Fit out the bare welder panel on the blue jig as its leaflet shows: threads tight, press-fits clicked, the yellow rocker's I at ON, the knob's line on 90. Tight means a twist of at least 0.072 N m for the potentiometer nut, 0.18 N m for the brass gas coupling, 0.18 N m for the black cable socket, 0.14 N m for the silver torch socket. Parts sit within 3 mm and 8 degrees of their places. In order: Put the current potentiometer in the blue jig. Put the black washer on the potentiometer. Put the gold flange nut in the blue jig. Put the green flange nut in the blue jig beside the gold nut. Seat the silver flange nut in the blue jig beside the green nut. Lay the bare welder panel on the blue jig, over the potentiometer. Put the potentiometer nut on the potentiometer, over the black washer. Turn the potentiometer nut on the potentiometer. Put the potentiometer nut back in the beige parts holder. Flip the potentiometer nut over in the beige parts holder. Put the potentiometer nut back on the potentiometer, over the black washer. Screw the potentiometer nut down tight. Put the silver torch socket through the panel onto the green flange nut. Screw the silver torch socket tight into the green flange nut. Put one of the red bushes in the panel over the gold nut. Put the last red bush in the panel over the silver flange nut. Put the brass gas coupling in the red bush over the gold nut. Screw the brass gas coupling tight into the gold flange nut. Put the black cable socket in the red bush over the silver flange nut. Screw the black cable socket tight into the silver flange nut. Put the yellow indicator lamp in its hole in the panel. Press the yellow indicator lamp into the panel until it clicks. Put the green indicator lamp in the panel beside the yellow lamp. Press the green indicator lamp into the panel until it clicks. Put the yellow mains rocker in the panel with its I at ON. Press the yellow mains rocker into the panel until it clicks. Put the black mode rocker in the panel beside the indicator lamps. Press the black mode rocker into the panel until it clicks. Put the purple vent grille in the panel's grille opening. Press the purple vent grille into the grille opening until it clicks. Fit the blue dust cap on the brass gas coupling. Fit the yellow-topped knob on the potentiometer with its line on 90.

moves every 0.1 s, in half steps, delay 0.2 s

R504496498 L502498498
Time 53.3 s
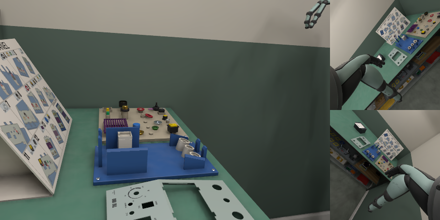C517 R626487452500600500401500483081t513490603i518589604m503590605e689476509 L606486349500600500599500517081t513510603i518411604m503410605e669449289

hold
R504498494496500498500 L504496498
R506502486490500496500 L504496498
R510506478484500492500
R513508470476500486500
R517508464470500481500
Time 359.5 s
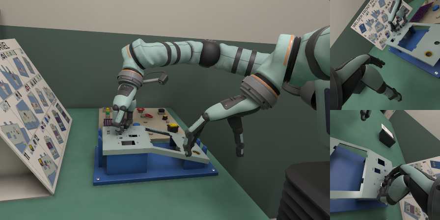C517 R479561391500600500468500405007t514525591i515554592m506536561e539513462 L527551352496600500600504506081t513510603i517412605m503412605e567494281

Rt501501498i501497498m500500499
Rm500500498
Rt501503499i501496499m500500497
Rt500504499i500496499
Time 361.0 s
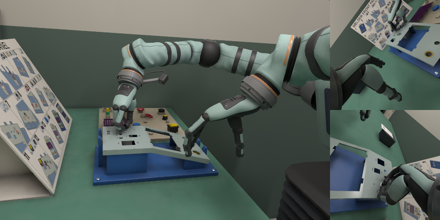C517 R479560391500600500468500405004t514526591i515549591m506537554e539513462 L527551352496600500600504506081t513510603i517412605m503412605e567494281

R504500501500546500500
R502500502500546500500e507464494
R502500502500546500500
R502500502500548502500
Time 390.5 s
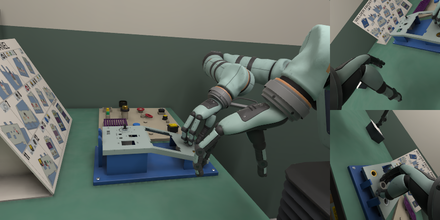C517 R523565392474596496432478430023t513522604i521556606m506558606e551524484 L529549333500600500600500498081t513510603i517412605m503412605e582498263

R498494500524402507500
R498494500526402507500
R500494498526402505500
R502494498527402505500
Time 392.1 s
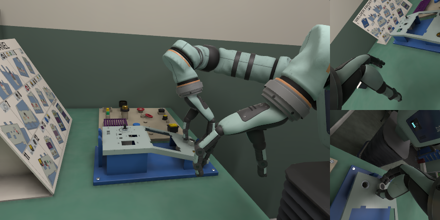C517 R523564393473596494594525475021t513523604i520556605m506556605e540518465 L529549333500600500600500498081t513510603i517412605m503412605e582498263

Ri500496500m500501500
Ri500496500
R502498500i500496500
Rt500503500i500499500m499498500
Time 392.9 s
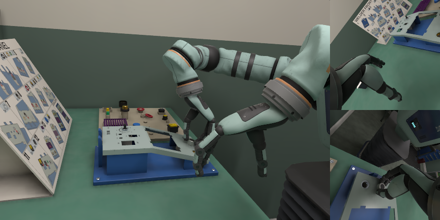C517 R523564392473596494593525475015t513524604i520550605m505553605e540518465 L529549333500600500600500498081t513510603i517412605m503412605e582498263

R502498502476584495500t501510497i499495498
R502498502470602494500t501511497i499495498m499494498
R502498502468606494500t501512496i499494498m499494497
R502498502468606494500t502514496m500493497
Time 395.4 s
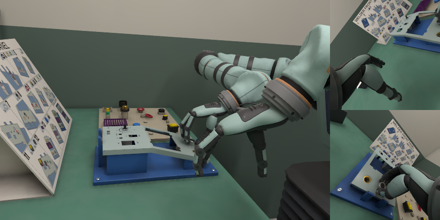C517 R523564392473596494404473494016t514525604i521553605m505554605e541523468 L529549333500600500600500498081t513510603i517412605m503412605e582498263

R504496501526404507500t500499500
R504496501526400507500i500499499
R502496502526400505500m500499500
R500496502526400505500
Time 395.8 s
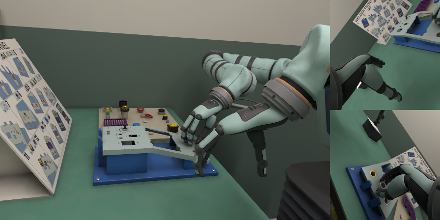C517 R523565392473596495428477434020t514523604i520555606m505556605e550523483 L529549333500600500600500498081t513510603i517412605m503412605e582498263

R500496500526402507500m500498499
R500494500526402507500
R500494500526402505500
R500494500526402505500
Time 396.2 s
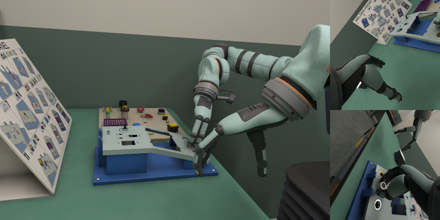C517 R523565393472596495494494400020t514523604i521554605m505556605e556517488 L529549333500600500600500498081t513510603i517412605m503412605e582498263

R502496498527402505500
R502496498529402504500
R502496500530402506500
R502496500528404507500i500502500m500500501
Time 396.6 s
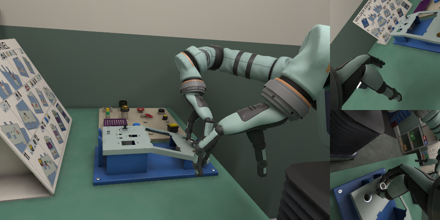C517 R523564393473596494563513424020t514523604i521554605m505555604e548518480 L529549333500600500600500498081t513510603i517412605m503412605e582498263

R502496500522432506500t499500500m500501501
R502496500511472504500i500502501
Rt499499500m500501500
R502498502500500500500
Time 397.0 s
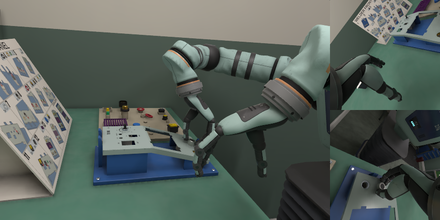C517 R523564392473596493593524472020t514523604i521555605m505556605e540517466 L529550333500600500600500498081t513510603i517412605m503412605e582498263

hold
hold
Ri499498499
Rt500504500i499494499m501496500
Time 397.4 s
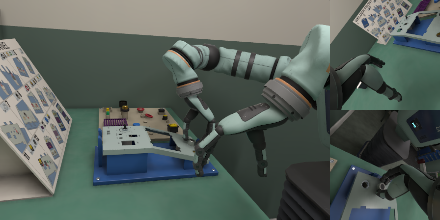C517 R523564392473596493594525475022t513522604i521556606m505556605e540517465 L529549333500600500600500498081t513510603i517412605m503412605e582498263

Ri500494500
Ri500496500m500496500
Rt500498500i500496500m500495500
Rt500503499i499499499m500499499
Rt500510497i499496498m500497498
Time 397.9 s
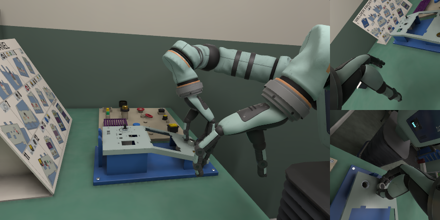C517 R523564392473596493594525475016t513523604i520551605m505553605e540517465 L529549333500600500600500498081t513510603i517412605m503412605e582498263

Rt501517495i499495498m499495497
Rt501517495i499494498m499494497
R502496502491532498500m500493497
R502496500479576496500t501514496i499493498e526506556
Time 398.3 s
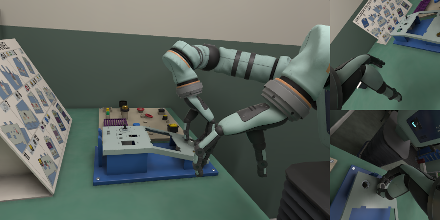C517 R523564392473596493594525475014t513525604i520550605m505553605e540517465 L529549333500600500600500498081t513510603i517412605m503412605e582498263

R504498501472598493500
R502498502470604494500
R500496502468606494500
R502498502468606494500
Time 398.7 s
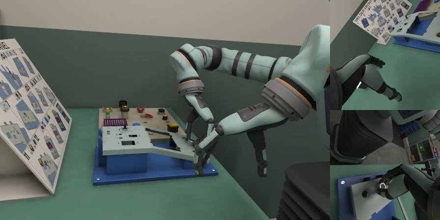C517 R523564392473596495565514425013t512525604i520550605m506553605e545518475 L529549333500600500600500498081t513510603i517412605m503412605e582498263

R502498502470602494500
R502498502470596494500
R504500501470596494500e509522513
R502500502470602494500
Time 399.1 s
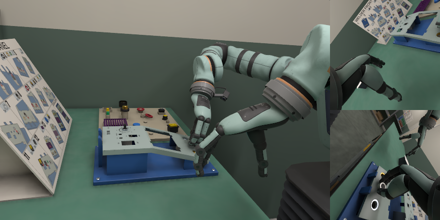C517 R523564392473596495492493401013t512526604i520550605m506554605e554516487 L529549333500600501600500498081t513510603i517412605m503412605e582498263

R502498502469606496500t504513496m499491497
R500498500469608496500
R500498500470608494500
R502498502470608494500
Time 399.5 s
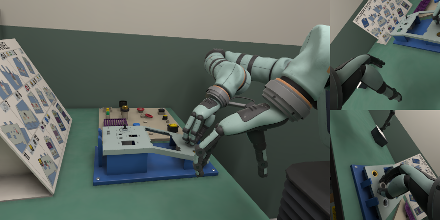C517 R523565392474596494425476438013t512527604i520551605m506554605e553521486 L529550333500600500600500498081t513510603i517412605m503412605e582498263

R502498502479582498500
R502496500492538502500
hold
hold
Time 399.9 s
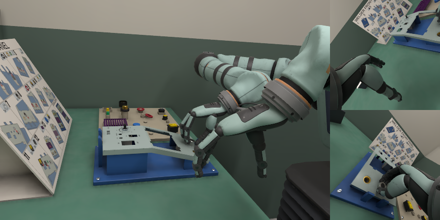C517 R523564392473596493404473503013t514527604i520551605m506553605e541524468 L529550333500600500600500498081t513510603i517412605m503412605e582498263

hold
R502498502502498500500t500506498i499496498m500496498
R504498501502494502500t499500500i500499500m500499500
R505496503507478503500t500499500i500501500m500501500
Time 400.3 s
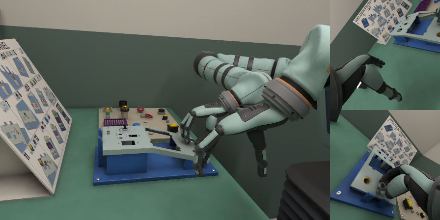C517 R523564392473596494404473504013t514527604i520551605m506553605e540523466 L529549333500600500600500498081t513510603i517412605m503412605e582498263

R503498504513456502500t500499500i500502500m500502500
R502498502519432504500t500498500i500502500m500502500
R502498502524412505500t500498500i500502500m500502500
R502496502526402507500
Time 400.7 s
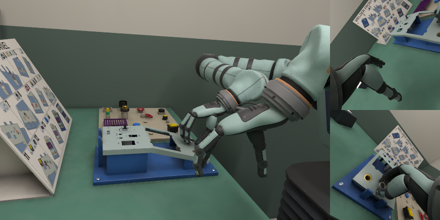C517 R523565392474596494406473479017t514525604i521554605m506555605e543526472 L529549333500600501600500498081t513510603i517412605m503412605e582498263

R502496502528400507500
R502496502528400507500
R500496500526400507500
R500494500524402505500
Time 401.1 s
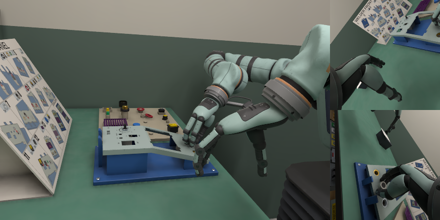C517 R523565393474596496447482417021t514523604i521556606m506558605e553523487 L529549333500600500600500498081t513510603i517412605m503412605e582498263

R498494500524402505500
R500494500526402507500t500501500
R502494498527400505500
R502494498527400505500
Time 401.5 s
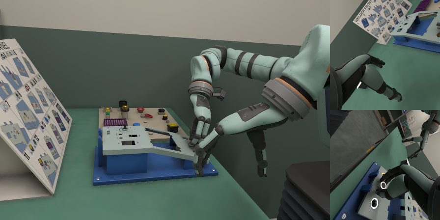C517 R523565393472596495518500402021t514523604i521555605m506558605e554518487 L529549333500600500600500498081t513510603i517412605m503412605e582498263

R502496498527402505500i500501500
R502496498528402507500t499499500e453492420
R502494498526408507500t499498500i499501500
R502494500517442505500
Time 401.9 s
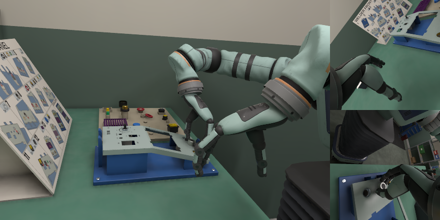C517 R523565393473596493579518442020t514524604i521556605m506557605e545520475 L529549333500600500600500498081t513510603i517412605m503412605e582498263

hold
R504498501502496500500
R502498502
hold
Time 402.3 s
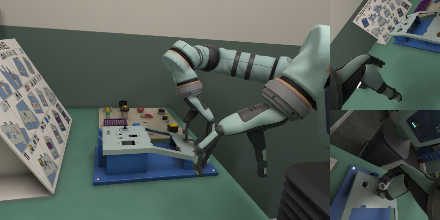C517 R523564392473596493594525475022t513522604i520557606m506557605e540518465 L529549333500600500600500498081t513510603i517412605m503412605e582498263

Rt499502500i500497500m500497500
Rt499504500i500494500m500495500
Rm500495500
Rt500504501i500494500m500495500
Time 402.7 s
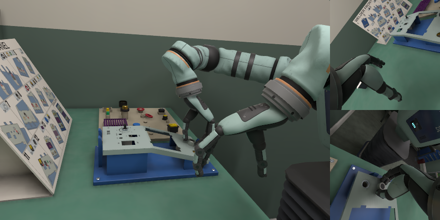C517 R523564392473596493594524475020t513523604i520555606m506556605e540518465 L529549333500600500600500498081t513510603i517412605m503412605e582498263

Rt501500500i500499500m500499500
Rt501506498i500497498m499497498
Rt501513496i499494498m499494497
Rt501517494i499492497m499492496
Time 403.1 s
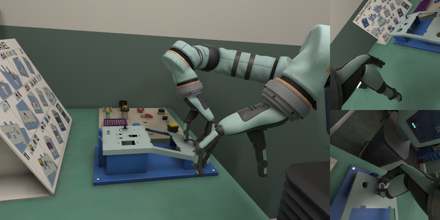C517 R523564392473596493594525475017t513523605i520551606m506553606e540518465 L529549333500600500600500498081t513510603i517412605m503412605e582498263

R502496500498508500500m500493497
R504496501487544498500i498492497m500492497
R504498501476584495500
R502496502470602494500e541508573
